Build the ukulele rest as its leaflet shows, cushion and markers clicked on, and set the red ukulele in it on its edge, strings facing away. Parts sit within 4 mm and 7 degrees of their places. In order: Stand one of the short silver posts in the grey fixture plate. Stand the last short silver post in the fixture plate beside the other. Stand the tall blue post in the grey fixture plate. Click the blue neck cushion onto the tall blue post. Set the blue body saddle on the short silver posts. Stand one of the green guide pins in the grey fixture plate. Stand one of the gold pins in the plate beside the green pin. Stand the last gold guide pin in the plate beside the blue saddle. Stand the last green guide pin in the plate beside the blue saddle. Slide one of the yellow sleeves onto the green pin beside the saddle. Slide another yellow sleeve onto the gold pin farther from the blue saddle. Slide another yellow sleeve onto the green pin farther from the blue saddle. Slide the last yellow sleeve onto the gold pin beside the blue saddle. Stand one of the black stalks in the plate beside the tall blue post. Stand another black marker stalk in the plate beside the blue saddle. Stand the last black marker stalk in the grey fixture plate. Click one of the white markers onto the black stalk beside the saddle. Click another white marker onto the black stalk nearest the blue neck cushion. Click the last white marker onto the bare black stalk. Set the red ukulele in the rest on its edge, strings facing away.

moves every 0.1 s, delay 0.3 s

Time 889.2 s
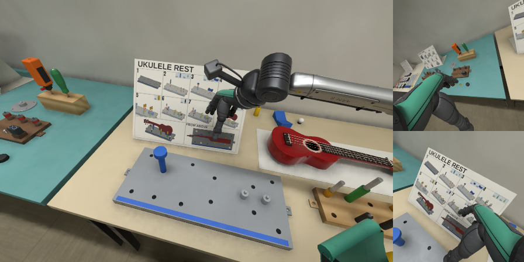C543 R517573342470595498497501600096t515488623i524604625m506606625r490540566l479539559e613533289 L369538288500600500533500406096t515512623i521394624m504394625r487393622l472396602e378531191 E480536

B502491474
hold
hold
hold
hold
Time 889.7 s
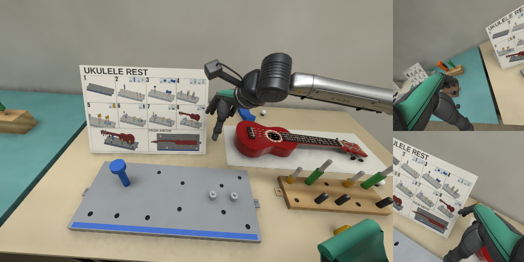C543 R517574342469595498496501600096t515488623i524604625m506606625r490540566l479539559e613533288 L369538288500600499533500406096t515512623i521394624m504394625r487393622l472396602e378531191 E480536

hold
hold
hold
hold
hold
